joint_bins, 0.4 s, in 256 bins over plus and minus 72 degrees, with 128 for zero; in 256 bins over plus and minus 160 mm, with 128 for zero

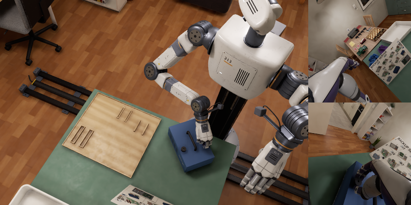R joints 22 30 -75 127 9 -67 32, 306 35 114, 4 4 -100, 61 79 6, 19, tips 14 30 124, 24 64 126, 6 63 126, -10 41 57, -22 41 52. L joints 109 54 -66 104 82 -102 47, 523 260 602, 0 0 -100, -100 0 0, 96, tips 15 12 123, 21 -106 124, 4 -106 125, -13 -107 122, -28 -104 102. Torso joints 782. Base. Camera 954 171 1487, -42 -30 -86, -62 79 3

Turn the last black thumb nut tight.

166 133 109 112 205 158 53 74 128 124 128 128 132 128 128 132 128 128 128 128 128 128 128 128 128 128 128 128 128 128 255 128 128 128 128 128 128 128 128 128 128 128 128 128 128 128 128 128 128 128
